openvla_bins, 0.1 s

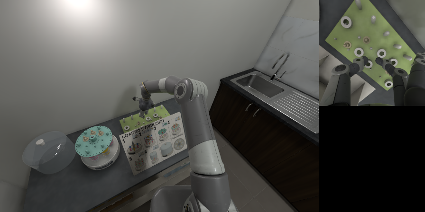R -117 67 1030, -13 67 73, 37 -65 66, 20, tips 0 -22 176, 30 122 160, 0 20 178, -30 125 157. Base. Camera 906, 0 -71 -70

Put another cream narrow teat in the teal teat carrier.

144 128 137 128 133 131 33 128 128 128 128 128 128 128 128 128 128 128 128 128 128 128
